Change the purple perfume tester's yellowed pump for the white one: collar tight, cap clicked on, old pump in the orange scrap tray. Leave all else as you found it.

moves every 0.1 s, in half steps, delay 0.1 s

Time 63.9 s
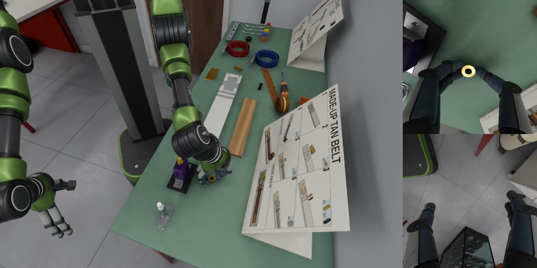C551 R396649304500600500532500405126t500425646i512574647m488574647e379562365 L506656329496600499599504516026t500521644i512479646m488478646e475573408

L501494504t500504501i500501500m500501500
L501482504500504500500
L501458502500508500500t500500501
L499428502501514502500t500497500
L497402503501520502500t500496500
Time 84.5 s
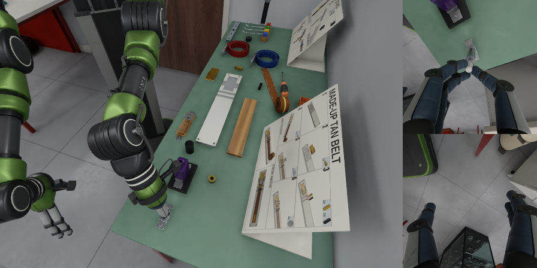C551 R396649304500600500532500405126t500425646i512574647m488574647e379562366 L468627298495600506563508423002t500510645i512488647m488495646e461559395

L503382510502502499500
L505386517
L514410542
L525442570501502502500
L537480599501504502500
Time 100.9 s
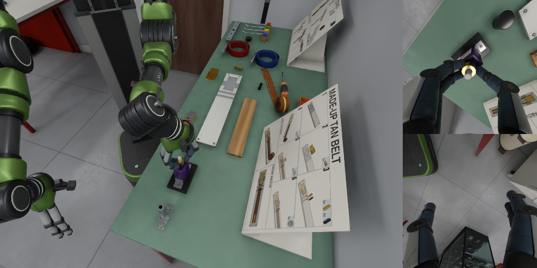C551 R396649304500600500532500405126t500425646i512574647m488574647e379562366 L482632332496600498592504540018t500518645i512482647m488483647e465578413

L501500502500622500500t500484493i500513495m500513495
L501498502500636500500t500484493i500513495
L499498502499642498500m500512495
L499498502498644499500t500484493i500513495m500513495
L499498502498644499500
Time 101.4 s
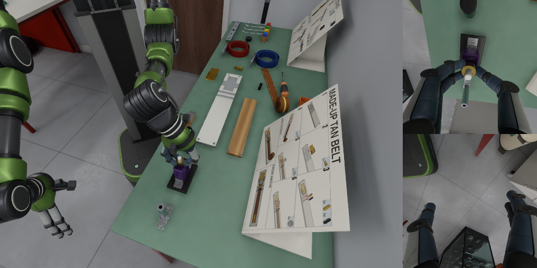C551 R396649304500600500532500405126t500425646i512574647m488574647e379562365 L481632332496600503586505449015t500517644i512484646m488485646e465587425

L499496502498638499500t500487495i500510497m500510497
L501496502498604499500t500496499i500503499m500503499
L501496504496562501500t500501500i500499500m500499500
L501498504496526501500t500502500i500498500m500498500
L501498504498498501500t500503500i500497500m500497500
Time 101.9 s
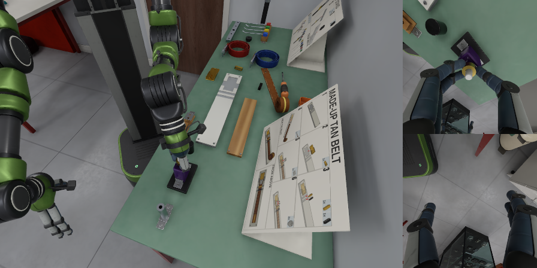C551 R396649304500600500532500405126t500425646i512574647m488574647e379562365 L481632332498600504537504407019t500519645i512483646m488484646e467590431

L501500504500454500500t500503500i500496500m500496500
L501500502500410500500i500497500
L501498502500378500500
L500496500499364498500i500499500m500498500
L502496501499358498500t500501500i500499500m500498500
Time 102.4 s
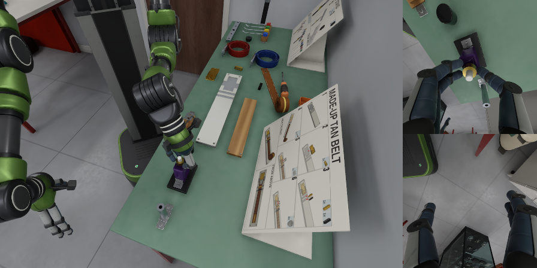C551 R396648304500600500532500405126t500425646i512574647m488574647e379562365 L481632332496600503575505435025t500522645i512479646m488480646e466589429

L502496501499356498500i500498500m500498500
L503496503499356498500t500501500
L503496503499364498500t500496500i500504500m500504500
L501496504501398498500i500504500
L501498504501438498500
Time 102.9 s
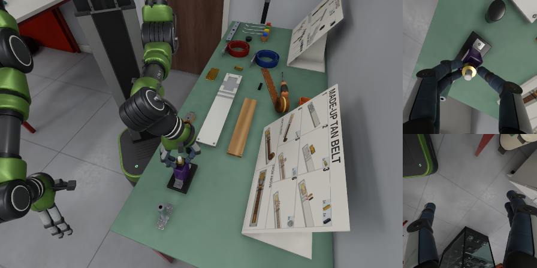C551 R396649304500600500532500405126t500425646i512574647m488574647e379562365 L481632332495600498597505526024t500521645i512479646m488480646e464581417

L501498504502474499500t500496500i500504500m500504500
L501498504500502500500t500499500i500501500m500501500
L501498502500548500500t500492497i500506498m500506498
L500498500500590500500t500486494i500511496m500511496
L500498500500622500500t500482492i500514495m500514495
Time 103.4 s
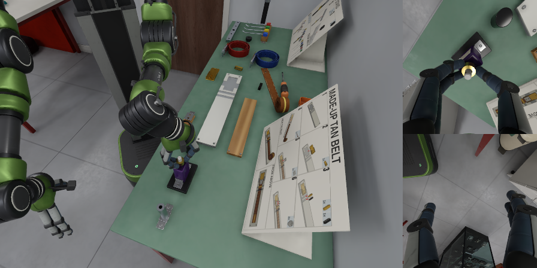C551 R396649304500600500532500405126t500425646i512574647m488574647e379562366 L482632332496600499595504530017t500517645i512483646m488484646e465579414

L500498500500636500500m500512495
L498498501498642499500i500513495m500512495
L499498502498644499500
L499496502498644499500
L499496502498636499500t500487495i500509497m500509497
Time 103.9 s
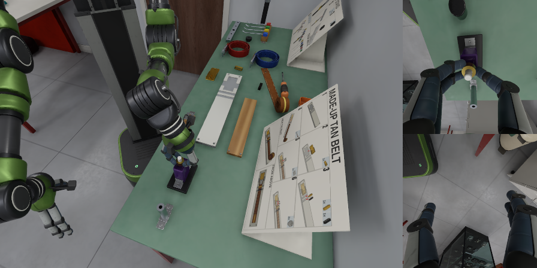C551 R396649304500600500532500405126t500425646i512574647m488574647e379562365 L481632332496600504574506433015t500517644i512485646m488485646e465588428

L499496502496602499500t500496498i500503499m500503499
L501496502496562501500t500501500i500499500m500499500
Lt500502500i500498500m500498500
L501498502498512501500t500503500i500497500m500497500
Li500497500m500497500
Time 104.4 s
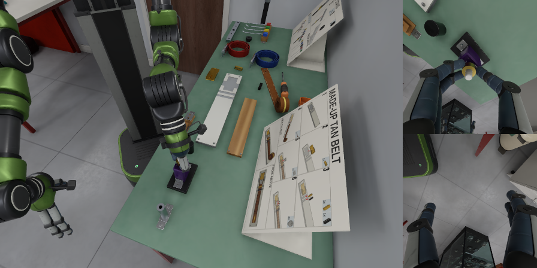C551 R396648304500600500532500405126t500425646i512574647m488574647e379562366 L481632332498600504537504407019t500519645i512482646m488483646e467590431

hold
hold
Lt500501500i500498500m500498500
L501498504500476500500t500502500m500498500
L501498504501432502500t500502501m500498501
L501498504500392500500t500502501m500498501
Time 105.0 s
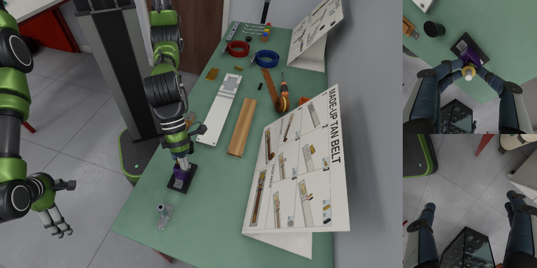C551 R396648304500600500532500405126t500425646i512574647m488574647e379562365 L482632332498600504538504407025t500522645i512479646m488480646e467590431

L501498502500368500500i500499501
L501498502499358498500m500499500
L502498501499354498500i500499500
L501496502499354498500
L502496501501354498500
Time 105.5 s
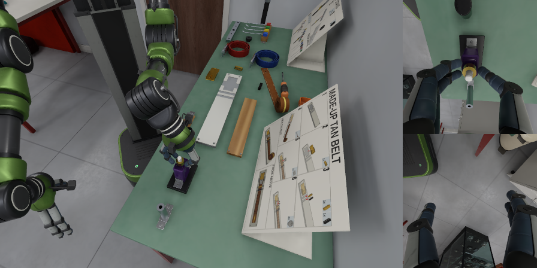C551 R396649304500600500532500405126t500425646i512574647m488574647e379562365 L481632332495600501594506467029t500523645i512478647m488478647e465586424

L503496503501376498500t500495500i500505500m500505500
L503496503501416498500i500504500
Lt500495500i500504500m500505500
L501496504502486499500t500495500i500505500m500505500
L501498502500524500500t500496499i500503499m500503499
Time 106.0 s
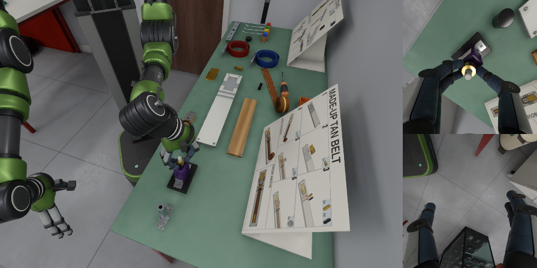C551 R396649304500600500532500405126t500425646i512574647m488574647e379562365 L482632332496600498591504541021t500519645i512481646m488482647e465578413

L501498502500570500500t500489496i500508497m500508497
L500498500500610500500t500483492i500513495m500513494
L498498501500632500500t500485493m500512496
L498498501499640498500t500485494
L499496502498642499500t500484494i500513496m500512496
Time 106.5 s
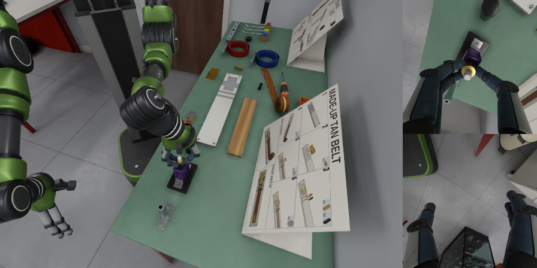C551 R396649304500600500532500405126t500425646i512574647m488574647e379562365 L482632332495600501599505486015t500516645i512484646m488485646e464584422

L499496502498644499500t500484493
L499498502498644501500
L499498502498622499500t500491497i500506498m500506498
L501496502496582499500t500499500i500499500m500499500
Lt500501500i500498500m500498500
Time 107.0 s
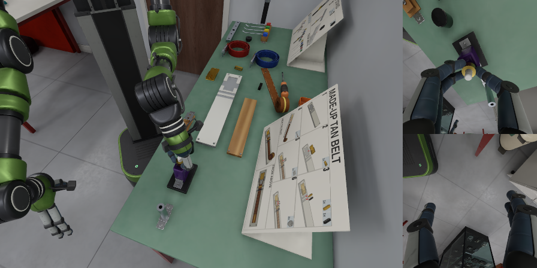C551 R396649304500600500532500405126t500425646i512574647m488574647e379562365 L481632332498600505553506415015t500517645i512484646m488485646e466589430

L501498504498514501500t500503500i500497500m500497500
L501498504499478502500t500503500i500497500m500497500
L501500504501432502500t500503500i500497500m500497500
L501498504500392500500
L501498502500368500500t500502500m500497500
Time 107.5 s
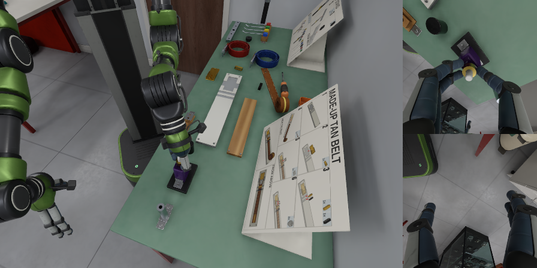C551 R396648304500600500532500405126t500425646i512574647m488574647e379562365 L482632332497600504548505413023t500521645i512480646m488481646e467590431

L500496500499360498500i500499500
L502498501499358498500i500499500m500498500
L501498502499356496500t500501500i500499500
L503498503501356498500i500499500
L501496504501378498500t500495500i500505500m500505500
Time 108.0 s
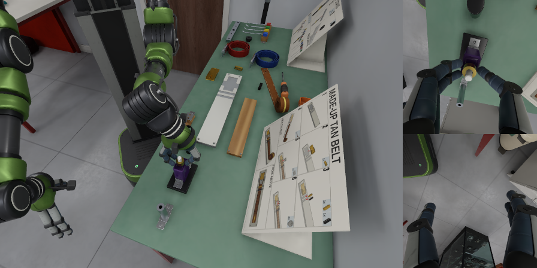C551 R396648304500600500532500405126t500425646i512574647m488574647e379562365 L481632332494600500599505488027t500523645i512478647m488478646e464584421

L503496503501418498500t500495500i500505500
L501496504t500495500i500505500
L501496504500488500500t500498500i500501500m500502500
L501496502500524500500t500494498i500505499m500504499
L501498502500570500500t500490496i500508497m500507497
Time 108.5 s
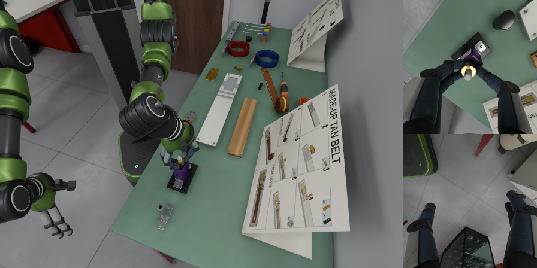C551 R396649304500600500532500405126t500425646i512574647m488574647e379562366 L482632332496600498591504542019t500519646i512482647m488482647e465578413

L500498500500608500500t500493497i500506498m500505498
L500498500500632500500t500492497i500507497m500505498
L500498500500640500500t500490496i500508497m500506498
L499498502498642499500t500488495i500510496m500508497
L499498502498644499500t500486494i500511496m500509497
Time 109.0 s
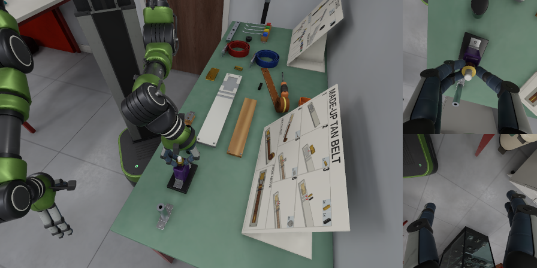C551 R396649304500600500532500405126t500425646i512574647m488574647e379562365 L482632332495600502594506467016t500517645i512484646m488484646e465586424

L499498502498644499500t500484493i500512495m500511496
L499496502496622499500t500492497i500506498m500505498
L501496502496582499500t500501500i500499500m500499500
Lt500502500i500498500m500498500
L501496502498512501500t500503500i500497500m500497500
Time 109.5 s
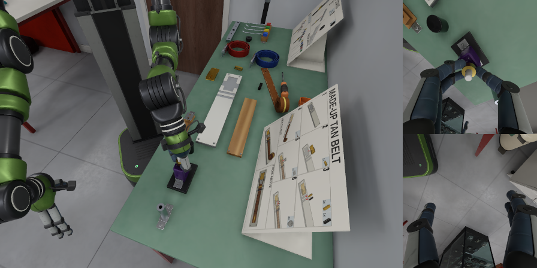C551 R396649304500600500532500405126t500425646i512574647m488574647e379562365 L481632332498600504543505410016t500518645i512484646m488484646e467590431

L501498504501476502500t500503500i500497500m500497500
L501500504501430502500i500497500m500497500
L501500504500392500500
L501498502500370500500t500502500i500498500m500498500
L501498502499360498500m500498501
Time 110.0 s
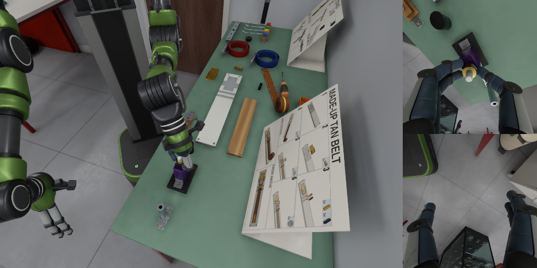C551 R396648304500600500532500405126t500425646i512574647m488574647e379562365 L482632332497600504562505422024t500521645i512480646m488480646e466589430

L501498502499358498500t500502501
L501498502499356496500i500499501
L502496501499356498500m500499500
L503496503501378498500t500495500i500504500m500505500
L503496503501418498500i500505500
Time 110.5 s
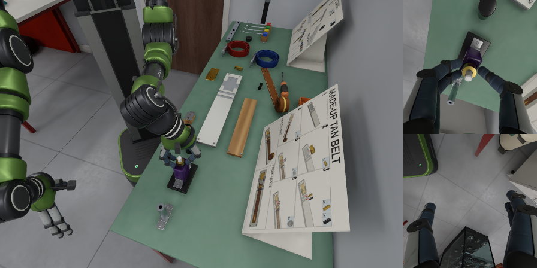C551 R396648304500600500532500405126t500425646i512574647m488574647e379562365 L481633332495600499600505508029t500524646i512478647m488478647e464582418

L501496504501458498500t500495500i500506500m500505500
Li500502500m500502500
L501498504500494500500t500494498i500504498m500504498
Lt500489496i500508497m500508497
L501498502t500492497i500506498m500506498
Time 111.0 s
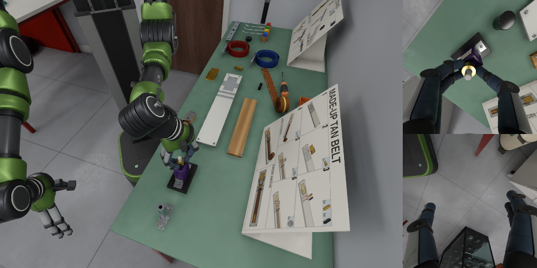C551 R396649304500600500532500405126t500425646i512574647m488574647e379562366 L482632332497600498590504543019t500518646i512482647m488483647e465578413

Lt500492497i500507498m500507498
L501496502500508500500t500489496i500510497m500509497
L501498502500546500500
L500498500500590500500t500488495i500511496m500510497
L500498500500624500500
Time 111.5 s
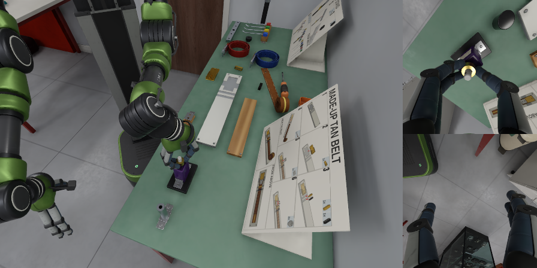C551 R396649304500600500532500405126t500425646i512574647m488574647e379562365 L482632332496600498592504538016t500517645i512483646m488484646e465579413

L500498500500638500500
L499498502500644500500t500486494i500511496m500510496
L499498502498644499500t500484494i500512496m500512496
L499498502498646499500
L499498502496638499500t500488495i500509497m500509497
